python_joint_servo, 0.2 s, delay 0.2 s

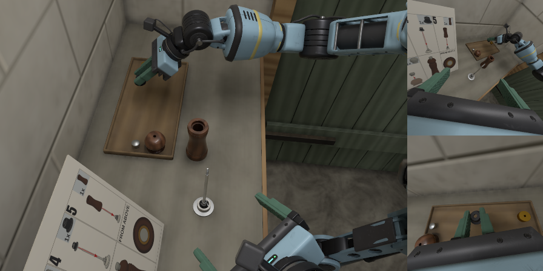R joints 53 40 -24 81 -135 53 2, 662 -388 100, 70 12 -70, 18 -98 1, 21. L joints 47 27 -22 141 -127 86 23, 413 81 280, 47 -68 -56, -68 -68 25, 110. Torso joints 450. Base. Camera 462 279 766, 2 -60 -80, -99 -9 5
right.servo_j([0.930, 0.703, -0.425, 1.415, -2.365, 0.928, 0.042])
right.gripper.move(0.021)
left.servo_j([0.816, 0.478, -0.380, 2.466, -2.217, 1.499, 0.409])
left.gripper.move(0.110)
torso.move(0.450)
base.move(0.000, 0.000, 0.000)

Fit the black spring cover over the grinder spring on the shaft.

right.servo_j([0.911, 0.796, -0.421, 1.729, -2.230, 1.094, 0.038])
right.gripper.move(0.014)
